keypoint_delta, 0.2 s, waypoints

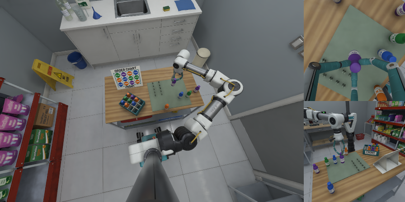R 221 854 567, 0 100 1, 21 1 -98, 20, tips 0 -15 199, 16 9 199, -14 8 199. Base. Camera 1854, 0 93 37, 100 1 0

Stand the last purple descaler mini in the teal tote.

R440476467503501482497500511t500512496i482490494m518491493 B500500500
